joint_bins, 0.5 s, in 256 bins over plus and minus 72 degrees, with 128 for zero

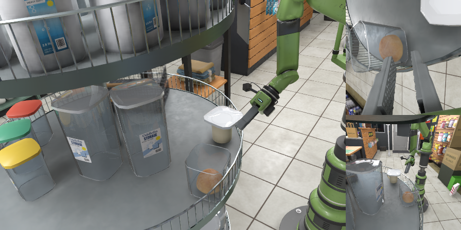R joints 4 54 131 -1 -65 72, 459 32 129, 74 22 -64, -35 -68 -64, 23. Camera 700 801 716, -3 -84 -54, -99 10 -10

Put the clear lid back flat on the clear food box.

148 155 139 145 52 164 55
